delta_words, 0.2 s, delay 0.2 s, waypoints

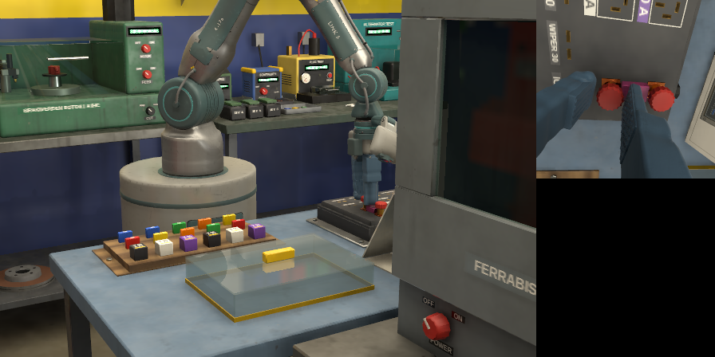R 222 424 1549, 3 100 -9, 33 -10 -94, 31. Base. Camera 499, 0 24 97, 100 0 0

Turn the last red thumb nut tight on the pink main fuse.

R right 10 away 10 ccw 51 B500500500
